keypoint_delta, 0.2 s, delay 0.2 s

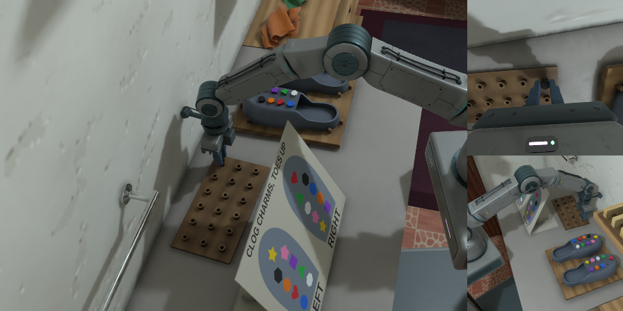R -137 1231 1005, 0 100 0, 35 0 94, 18. Base. Camera 1272, -6 77 63, 100 8 0

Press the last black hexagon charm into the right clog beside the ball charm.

R524450546502500504499500496 B500500500
